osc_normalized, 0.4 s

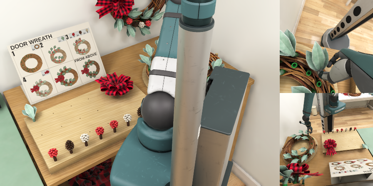R 140 -520 56, 27 -55 -79, -35 71 -61, 0, tips 27 43 122, 17 71 108, 6 43 74. Base. Camera -165 583 940, 34 -69 -64, -91 -42 -3

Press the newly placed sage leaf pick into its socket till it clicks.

[-0.001, 0.001, -0.066, 0.011, 0.004, 0.001, 1.00, 0.006, 0.052, -0.025, 0.000, 0.000, 0.000, 0.000, 0.000, 0.000, 0.000, 0.000, 0.000]
